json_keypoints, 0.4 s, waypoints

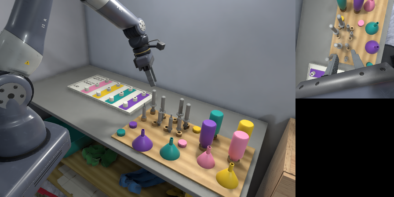R 448 -328 985, 1 -37 -93, -100 -3 0, 38. Base. Camera -334 -432 1326, 87 14 -47, 18 -98 4
{"arm": {"points": [447.1, -282.7, 1096.7, 476.9, -326.8, 985.3, 419.3, -328.4, 985.5]}, "base": [0.0, 0.0, 0.000]}

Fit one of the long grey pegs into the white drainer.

{"arm": {"points": [488.2, -273.7, 1057.7, 539.4, -310.6, 951.7, 488.0, -336.7, 951.7]}}
